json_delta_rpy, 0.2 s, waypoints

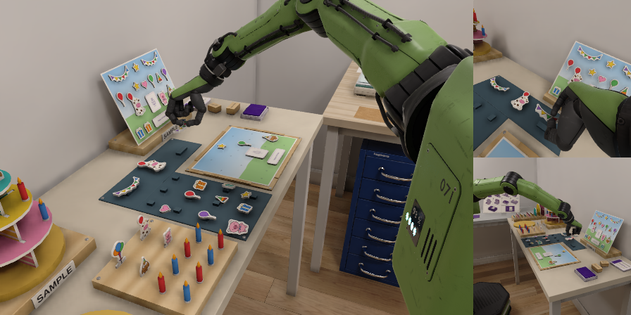R 487 -603 72, 6 24 -97, 99 -16 2, 1, tips 18 34 107, 19 56 108, 6 44 67, -10 41 60. Base. Camera 285 302 522, 6 -86 -51, -100 -7 -1

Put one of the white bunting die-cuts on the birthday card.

{"arm": {"position": {"x": -37.8, "y": -32.7, "z": -20.0}, "rotation": {"roll": 1.0, "pitch": 0.2, "yaw": -3.5}, "grip": 0.00, "thumb": {"thumb_x": 0.1, "thumb_y": 2.0, "thumb_z": -1.0}, "index": {"index_x": 0.4, "index_y": -3.0, "index_z": -1.4}, "middle": {"middle_x": 0.0, "middle_y": -0.5, "middle_z": -0.2}, "ring": {"ring_x": 0.0, "ring_y": 0.2, "ring_z": -0.3}}}
